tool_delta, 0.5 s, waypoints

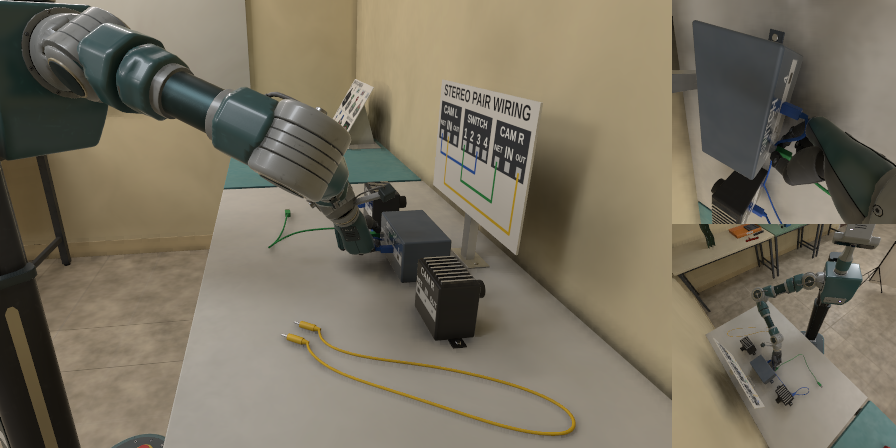R 83 408 970, 32 23 92, 16 94 -30, 0, tips 28 47 120, 22 70 127, 5 40 64, -10 38 59, -21 38 54. Base. Camera 463, 0 37 93, 100 0 0

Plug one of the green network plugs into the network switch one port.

R488500497494498497500t500502499i500496499m500500500r499500501l501500501 B500500500
